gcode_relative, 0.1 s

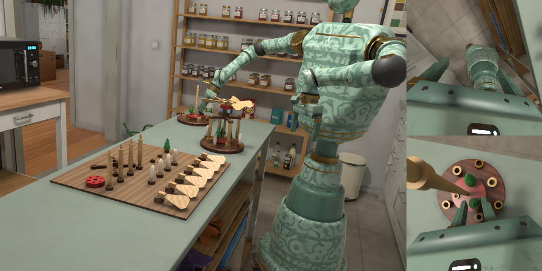R 410 -560 68, 43 -14 -89, -32 -95 0, 32. L 298 163 160, -1 0 -100, 0 -100 0, 110. Base. Camera 1150 1128 504, -40 -87 -30, -92 39 10

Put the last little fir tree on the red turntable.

T1 G91 G1 X-0.1 Y-0.3 Z15.0
